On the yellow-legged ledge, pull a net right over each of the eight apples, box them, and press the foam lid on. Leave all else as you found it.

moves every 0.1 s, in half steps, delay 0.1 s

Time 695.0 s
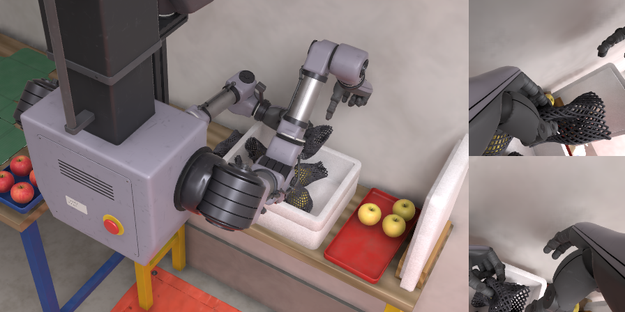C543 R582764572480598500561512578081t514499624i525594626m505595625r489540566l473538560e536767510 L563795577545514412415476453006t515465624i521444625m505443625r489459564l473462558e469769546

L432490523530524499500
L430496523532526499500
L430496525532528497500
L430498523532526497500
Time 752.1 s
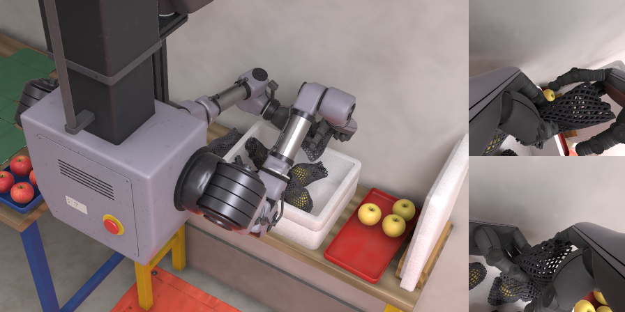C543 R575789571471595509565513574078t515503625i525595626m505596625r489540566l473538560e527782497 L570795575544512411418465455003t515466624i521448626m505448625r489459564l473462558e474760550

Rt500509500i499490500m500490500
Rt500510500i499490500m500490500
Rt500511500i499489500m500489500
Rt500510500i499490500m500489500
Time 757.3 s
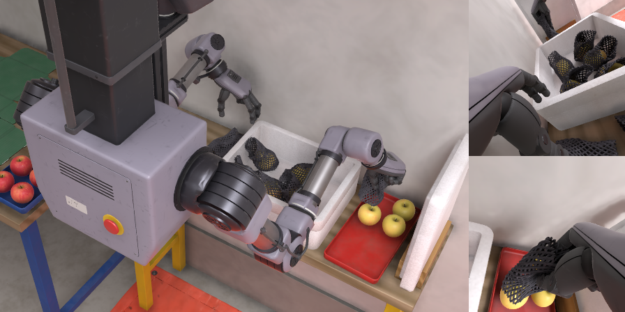C543 R611806547500600500586500551003t515538624i521556625m505555625r489540565l473538558e540789478 L517809616509599495408511538083t515502624i525405625m505404625r489460566l473462560e456768560

R500500500 L476526530533522495500
L480540523532522497500
L487544515528520498500
L492542506524516497500
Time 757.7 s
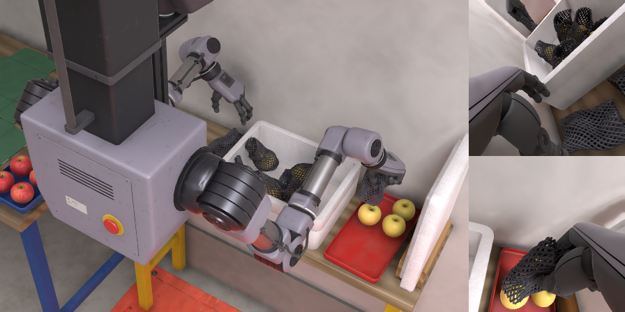C543 R611806547500600500586500551003t515538624i521556625m505555625r489540565l473538558e540789478 L513815622512598513414504551083t515502624i525405625m505404625r489460566l473462560e454769559

L495530503515510498500
hold
hold
hold
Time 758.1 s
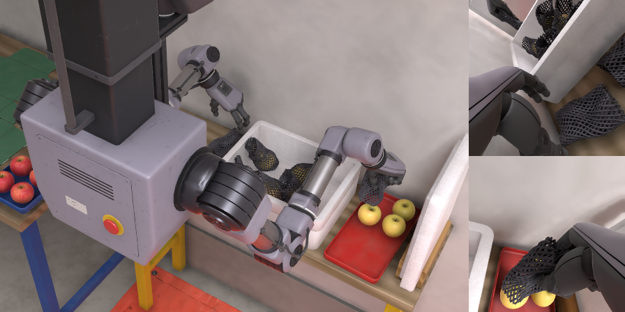C543 R611806547500600500586500551003t515538624i521556625m505555625r489540565l473538558e540789478 L512819623515597521418500557083t515502624i525405625m505404625r489460566l473462560e454771557

hold
L501492498494494500500
L501482498487490500500
L503470497479484502500
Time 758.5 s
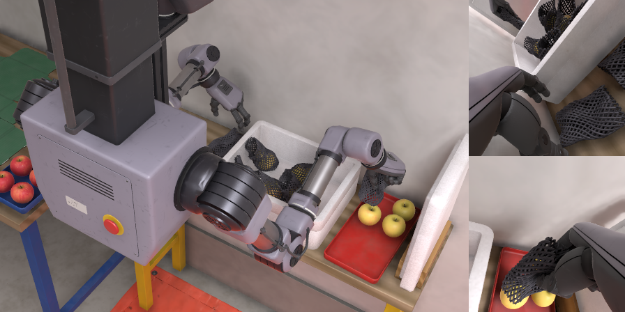C543 R611806547500600500586500551003t515538624i521556625m505555625r489540565l473538558e540789478 L513818623514597518416502554083t515502624i525405625m505404625r489460566l473462560e454771558

L506464494472478502500
L510462486468476503500
L515468479468476503500
L519476470468478503500
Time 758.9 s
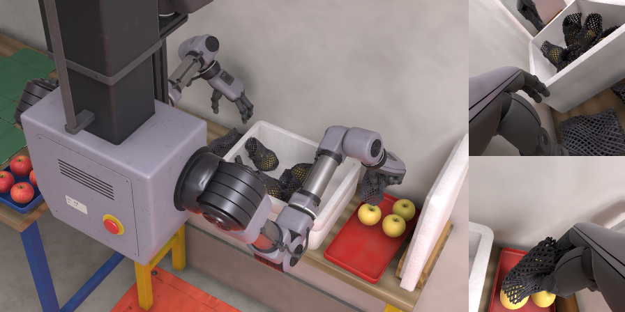C543 R611806547500600500586500551003t515538624i521556625m505555625r489540565l473538558e540789478 L514812620511599501409509541083t515502624i525405625m505404625r489460566l473462560e454769560

L523482465468478503500
L526492464467478505500
L528496464467478505500
L531498468467478505500
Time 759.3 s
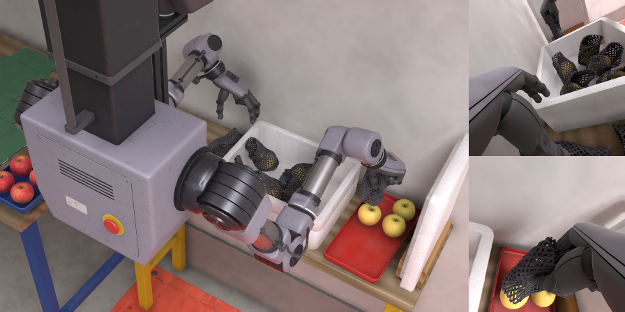C543 R611806547500600500586500551003t515538624i521556625m505555625r489540565l473538558e540789478 L519808611509597478403514521083t515502624i525405625m505404625r489460566l473462560e456768559

L533498468467478505500
L535498467467478507500
L537498467469478507500
L538496472469478507500
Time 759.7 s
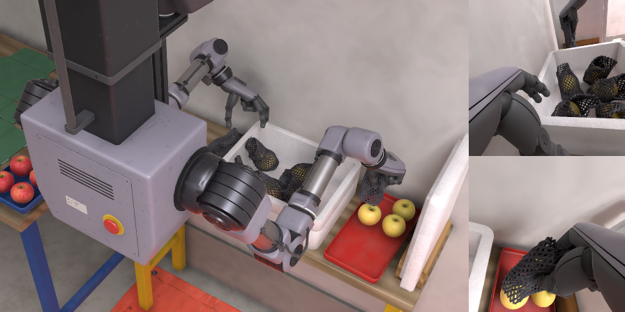C543 R611806547500600500586500551003t515538624i521556625m505555625r489540565l473538558e540789478 L526808604510590457401512502083t515502624i525405625m505404625r489460566l473462560e459768557

L537496474469478507500
L539496474467478507500
L541498475469478507500
L542496477469478507500
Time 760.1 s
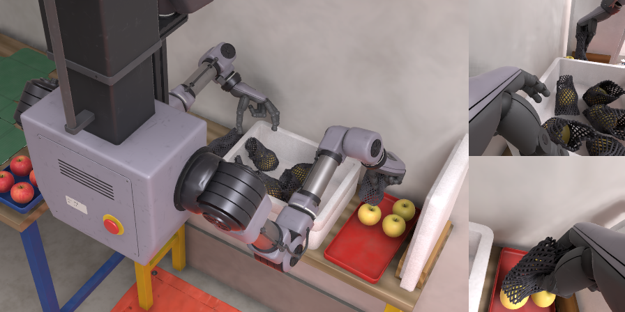C543 R611806547500600500586500551003t515538624i521556625m505555625r489540565l473538558e540789478 L534807598513578439401505484083t515502624i525405625m505404625r489460566l473462560e462766557

L542494479469478507500
L541496481469478507500
L543498482469478507500
L546494479468478509500
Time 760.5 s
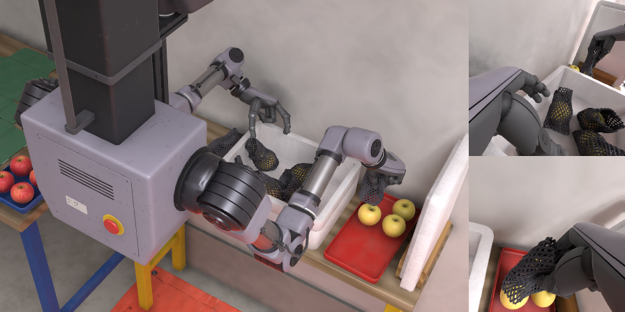C543 R611806547500600500586500551003t515538624i521556625m505555625r489540565l473538558e540789478 L543805593520564426405494469083t515502624i525405625m505404625r489460566l473462560e466763556

R499496502499500502500 L546490479469480512500
R490482505498498506500 L547488477469480513500
R478462512497496510500 L547486475469480513500
R458440521495492517500 L548482473469482513500
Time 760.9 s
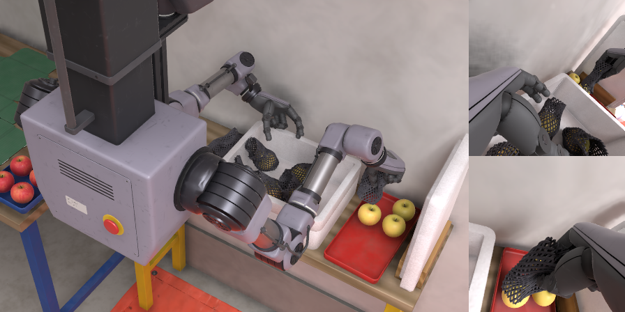C543 R609803548497600499585503552003t515538625i521556625m505555625r489540565l473538558e541788481 L553802588526548416411478459083t515502624i525405625m505404625r489460566l473462560e470759555

R439432527495490524500 L547482468469482513500
R421444534494488527500 L547478468469482513500
R407468537495488530500 L545480468469484513500
R401488537495488530500 L535484475474488511500
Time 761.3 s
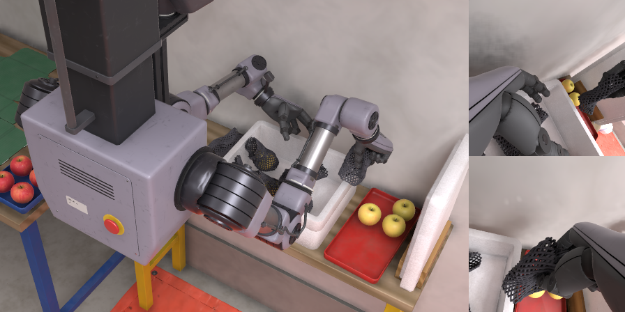C543 R593792554480598495579519558003t515538625i521556625m505555625r489540565l473538558e538783492 L563797581533531411420460456083t515502624i525405625m505404625r489460566l473462560e475756553

R402494539496490526500 L527486481481490509500
R425496548497494518500 L514492490490494505500
R450496556 L506498495
R470494564
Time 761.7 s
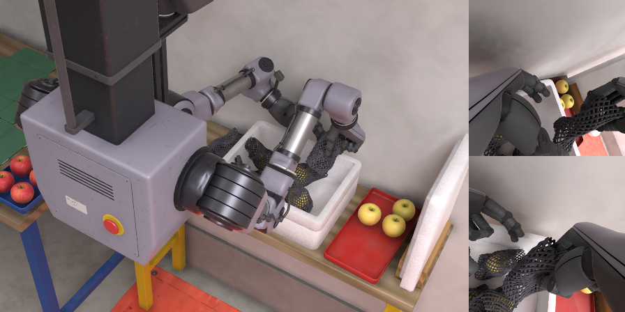C543 R578791562468594492573530561003t515538625i521556625m505555625r489540565l473538558e531780498 L567795578536525410424452457083t515502624i525405625m505404625r489460566l473462560e476755552

R474494565 L501498502500500500500
R479496554
R485498535 L498502499
R492498520
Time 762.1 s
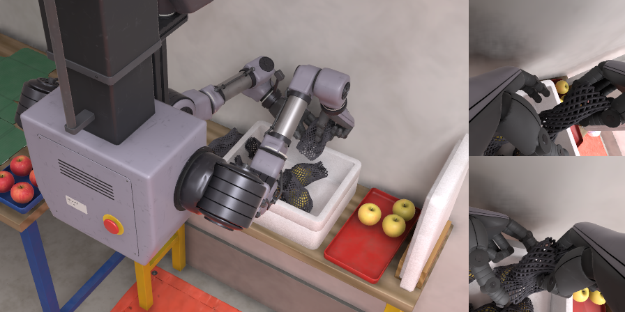C543 R573790574467594491573531561003t515538625i521556625m505555625r489540565l473538558e526774506 L567795578536525410424452457083t515502624i525405625m505404625r489460566l473462560e477754552

hold
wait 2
Lt500496500i500505500m500503500
Lt500492500i499508500m500507500
Lt500490500i499511500m500510500
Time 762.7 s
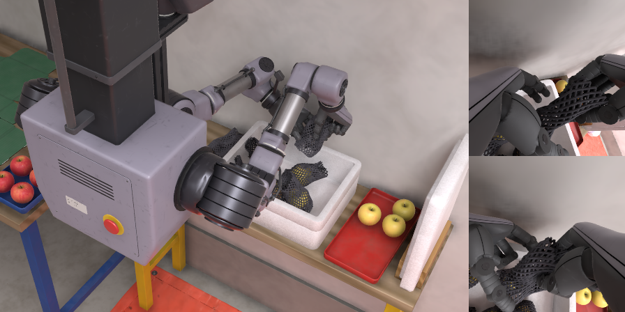C543 R572790575468594492573531561003t515538625i521556625m505555625r489540565l473538558e526773508 L567795578536525410424452457078t515500624i525407625m505406625r489460566l473462560e477754552

Lt500489500i499511500m500511500
Lt500489500i499511500m500511500
Lt500489500i499510500m500511500
Lt500490500i499510500m500511500
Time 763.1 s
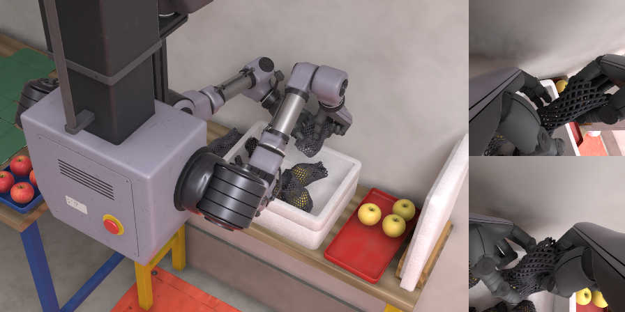C543 R572790575468594492573531561003t515538625i521556625m505555625r489540565l473538558e526773508 L567795578536525410424452457055t515488624i524420625m505418626r489460566l473462560e477754552

Lt500490500i499511500m500511500
Lt500491500i499511500m500510500
Lt500490500i499511500m500510500
Lt500490500i500504500m500506500
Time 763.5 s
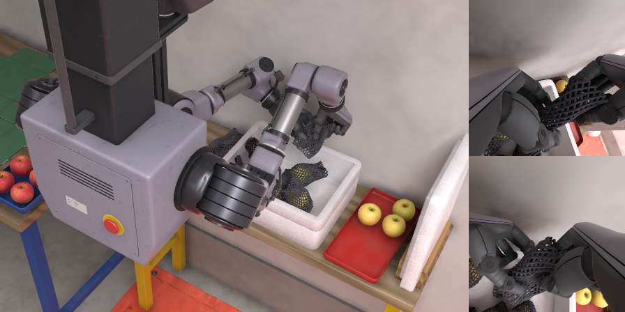C543 R572790575468594492573531561003t515538625i521556625m505555625r489540565l473538558e526773508 L567795578536525410424452457026t515475624i522435625m505433626r489460566l473462560e477754552

Lt500496500i500504500m500506500
Lt500496500
Lt501493498i500505499m500505498r500500499
Lt503477492i499512496m500511495r500500497l500500498
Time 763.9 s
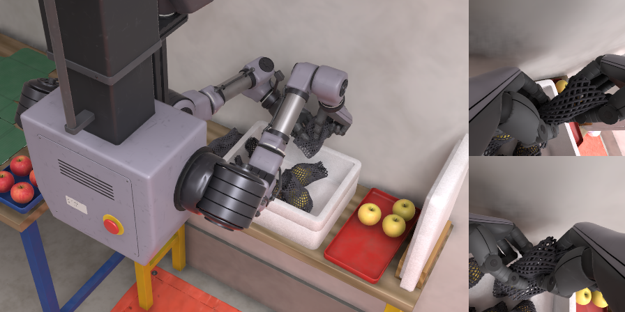C543 R572790575468594492573531561003t515538625i521556625m505555625r489540565l473538558e526773508 L567795578536525410424452457012t515468624i522440625m505440626r489460566l473462560e477754552

Lt504471487i499515494m500514493
Lt502482492i499509496m500509496r500500497l500500497
Lt501489496i499507498m500505498r500500497
Lt501493498i500505499m500503499r500500497l500500498
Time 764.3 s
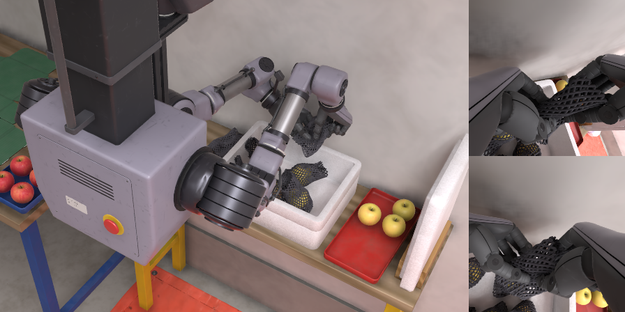C543 R572790575468594492573531561003t515538625i521556625m505555625r489540565l473538558e526773508 L567795578536525410424452457000t516459622i521443624m505445624r489460563l473462557e477754552

Lt500496499i500504499m500502499r500500497l500500498
Lt500498500i500503499m500502500r500499497l500500498
Lt500499500m500501500l500500498
Rt500499500i500501500m500502500 Lt500501500i500501500r500498499l500499498
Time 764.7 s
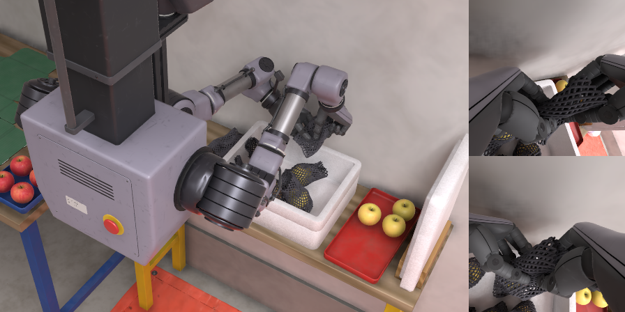C543 R572790575468594492573531561003t515538625i521556625m505555625r489540565l473538558e526773508 L567795578536525410424452457002t515461623i521444625m505445624r489460559l473462554e477754552

Rt500483503i502517504m500518504 Lt500501500m500501500r500499501l500499500
Rt500461501i503537502m500536503r500500501l500499501 Lm500500501r500500502
Rt501454498i504542499m500546499 Lt500501500m500499500r500501503l500500502
Ri503532495 Lt500501501r500501503l500501503
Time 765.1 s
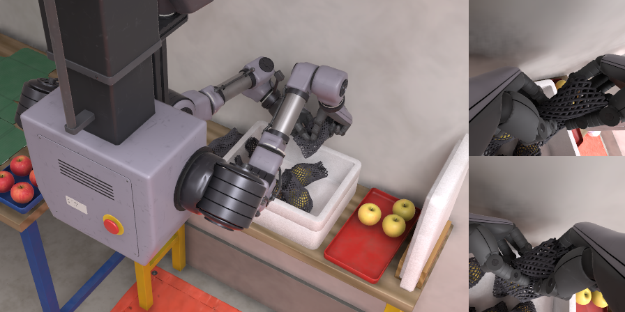C543 R572790575468594492573531561056t515512627i524582629m505582629r489540565l473538559e526773508 L567795578536525410424452457004t515463623i521444625m505445625r488459560l473461554e477754552

Lr500500503
Lr500500502
Ll500500501
Lr500500501l500500501
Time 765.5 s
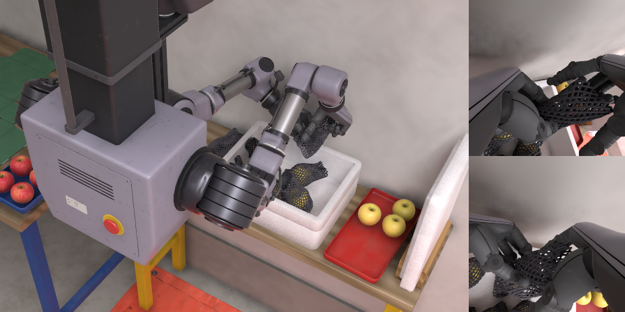C543 R572790575468594492573531561096t515488623i526602626m505606626r489540566l473537559e526773508 L567795578536525410424452457005t515464624i521444625m505444625r489459564l473462558e477754552

hold
Ll500500501
hold
Lr500500501
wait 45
R501500498503498503500
R499498498514492510500
R497498495522486517500
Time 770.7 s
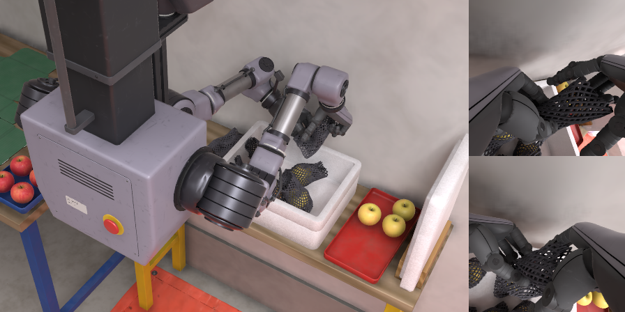C543 R572790575465594495571530564096t515488623i526602626m505606626r489540566l473537559e527774507 L567795578536525410424452457005t515464624i521444625m505444625r489459565l473462558e477754552

R498498493525484520500
R498498493521488519500
R499498498513494512500
R498498499505498504500
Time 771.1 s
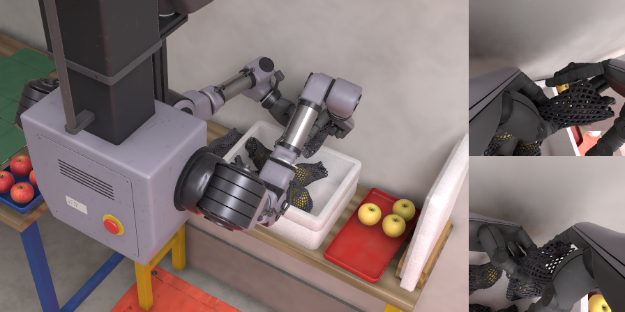C543 R571789574455589504562528573096t515488623i526602626m505606626r489540566l473537559e531778501 L567795578536525410424452457005t515464624i521444625m505444625r489459565l473462558e477754552

hold
hold
hold
hold
hold
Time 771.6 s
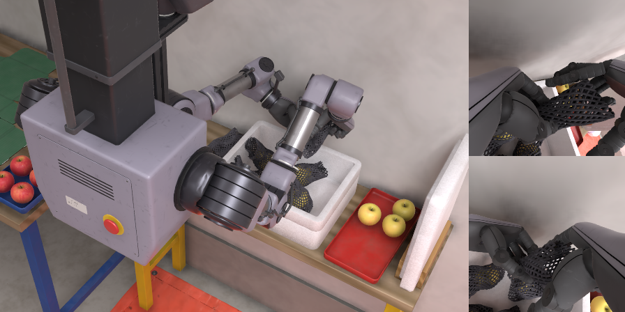C543 R571789575454589505562528574096t515488623i526602626m505606626r489540566l473537559e532778500 L567795578536525410424452457005t515464624i521444625m505444625r489459565l473462558e477754552

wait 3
R502502499509490505500t500504501i500499500m500497500
R504504499517480507500t500507502i500501500m500499500
R506506495520476510500t500512503i500499501m500496501r500500499l500501499
R503504497522476511500t499501500i500502499m500498500r500500501l500501500
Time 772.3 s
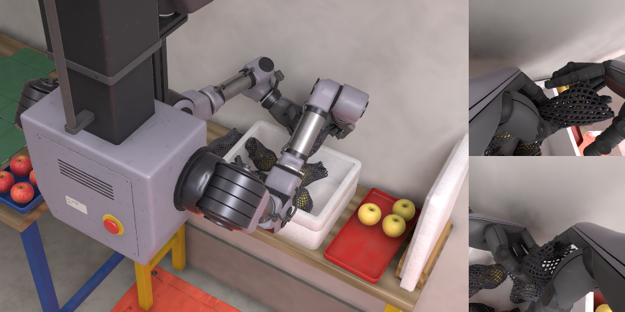C543 R572789575451587507554524581095t516493624i525600626m505605626r489540566l473537559e535780498 L567795578536525410424452457005t515464624i521444625m505444625r489459565l473462558e477754552

R503504497522474511500t499501500i500502499m500500499
R505502497520476508500t500506501i500499501m500497500r500500499l500500499
R505502497513486506500t500497500i500501500m500499500r500499500l500499500
hold
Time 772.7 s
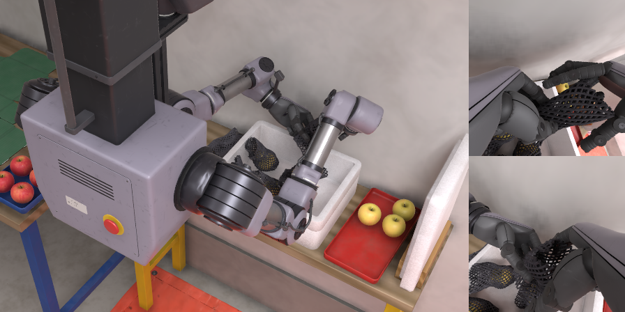C543 R572790574444582510538515592088t515498626i525601626m505601626r489540565l473538559e544782490 L567795578536525410424452457005t515464624i521444625m505444625r489459565l473462558e477754552

Ri500501500r500500501l500500501
hold
Rt500501500i500499500m500499500
Rt500505500i500496500m500495500
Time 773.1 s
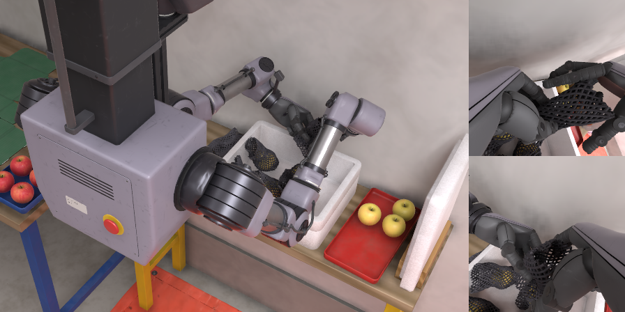C543 R572790574444582510538514592094t515493624i525601626m505601626r489540566l473538559e544782490 L567795578536525410424452457005t515464624i521444625m505444625r489459565l473462558e477754552

Rt500509500i499493500m500492500
Rt500510500i499491500m500490500
Rt500511500i499490500m500490500
Rt500511500i499490500m500489500
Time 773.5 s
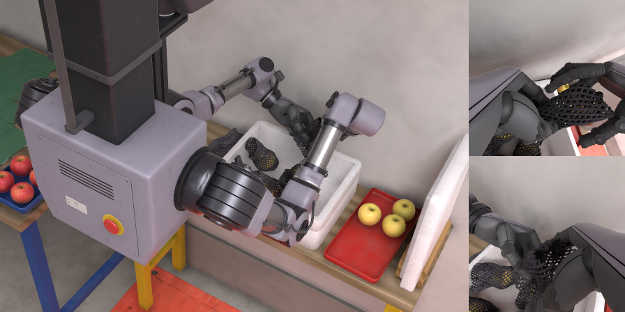C543 R572790574444582510538514591071t515504625i524590626m505590626r489540566l473538560e544782490 L567795578536525410424452457005t515464624i521444625m505444625r489459565l473462558e477754552

Rt500511500i499491500m500489500
Rt500510500i499491500m500489500
Rt500510500i499490500m500489500
Rt500509500i499489500m500489500
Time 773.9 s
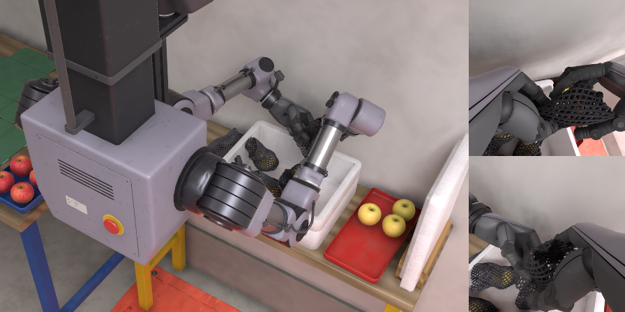C543 R572790574444582510538514591045t515517625i523578626m505576626r489540566l473538560e544782490 L567795578536525410424452457005t515464624i521444625m505444625r489459565l473462558e477754552

Rt500509500i499489500m500489500
Rt500510500i499489500m500489500
Rt500511499i499489499m500489499
Rt500510499m500494499
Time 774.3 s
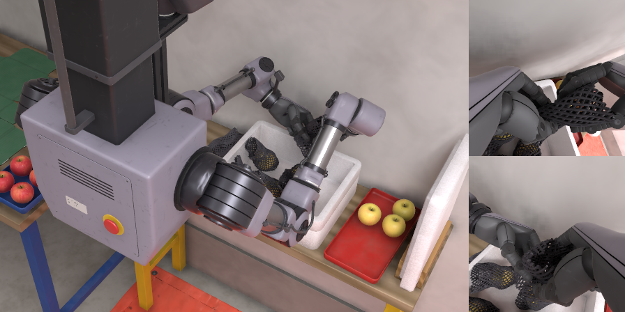C543 R572790574444582510538514591019t515529625i522564626m505562626r489540566l473538560e544782490 L567795578536525410424452457005t515464624i521444625m505444625r489459565l473462558e477754552

Rt500504500i499493500m500496500
Rt500502500i500496500m500498500
Rt500499500i500499500m500499500
Rt502516495i499492497m500492497r500500498l500500499
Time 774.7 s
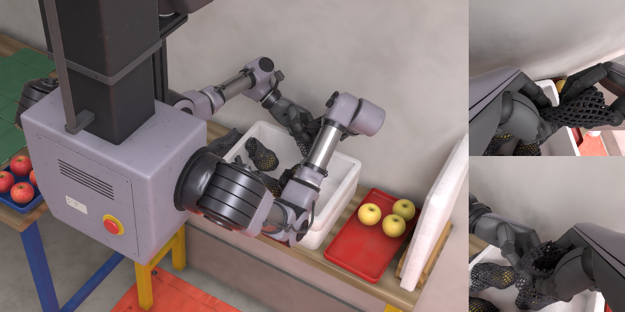C543 R572790574444582510538514591010t515534624i521558626m505558625r489540566l473538560e544782490 L567795578536525410424452457005t515464624i521444625m505444625r489459565l473462558e477754552

Rt503528488i499485494m500486493r500500497l500500497
Rt503526488r500500497
Rt502519492i499489496m500492496r500500497l500500498
Rt501514495i499491497m500494498r500500497l500500498
Rt501510496i499492497m500495498r500500497l500500498
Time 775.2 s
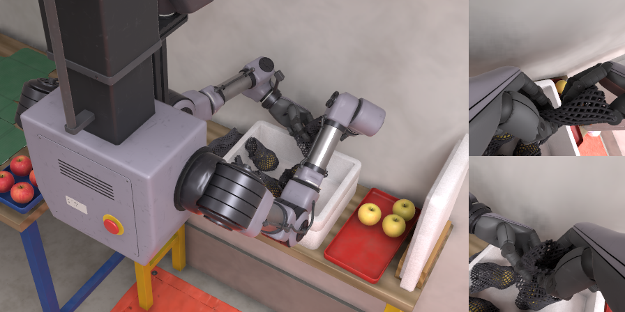C543 R572790574444582510538514591000t516541622i521556625m505554623r489540563l473538557e544782490 L567795578536525410424452457006t515464624i521444625m505444625r489459565l473462558e477754552

Rt500505498i500495498m500497499r500500497l500500498 Li500499501m500500501
R501500498t500503500i500496499m500498500r500501497l500501498 Lt500509501i501490502m500491502
R501500496t500502500i500497499m500499500l500501498 Lt500525501i502474502m500474502r500501501l500500501
R502500494t500501500r500501499 Lt500534500i503469500m500466500
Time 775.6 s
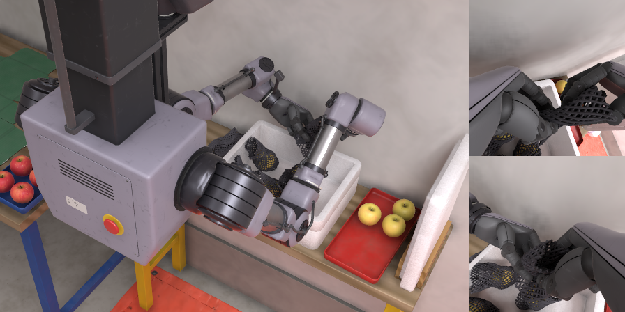C543 R572790574444582510538514591001t516539623i521557625m505554625r488541558l473538554e544782490 L567795578536525410424452457016t515469625i522438627m505438626r489459565l473462558e477754552

R505502491t499501500i500497500r500501501 Lt500528499i503472498m500473499l500500501
R508502481t499500500i500498500m500499500r500500502l500500502 Lm500485498r500500501
R511502470m500501500r500499503 Lm500494499
R516504461m500500501r500499503l500500503 L493502504507504498500
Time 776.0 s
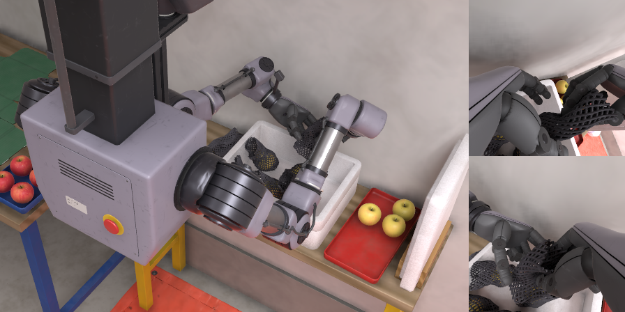C543 R573790572444582510538514592002t515538624i521556626m505554625r488542559l473539553e545783488 L567795578536525410424452457078t515500625i525407626m505407626r489460566l473462559e476754552

R520504454498500499500t500501500r500499503 L483506509514508496500
R534502450494510492500m500499500l500499502 L471512518523512492500
R545502449489520482500r500500502 L464516522530516490500
R555500458486526477500 L457516525532520491500
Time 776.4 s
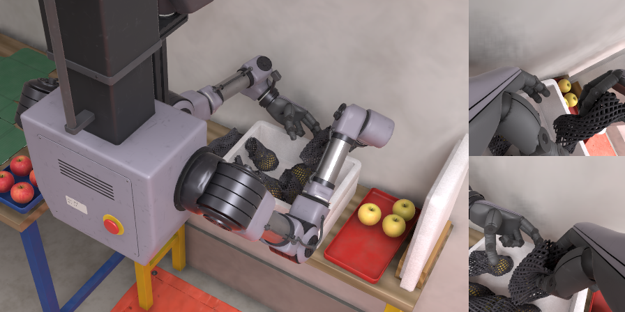C543 R579791562447584511543515589003t515537624i521555625m505554626r489540563l473538557e549786478 L563797581531534411419460456082t515502624i525405625m505405625r489460566l473462559e474756553

R558500468487528475500l500500501 L458516523532520491500
R563498473487530475500 L459516525535520490500
R560500474489528476500r500500501 L459516523535520490500
R559506478488528478500 L459514525532520491500
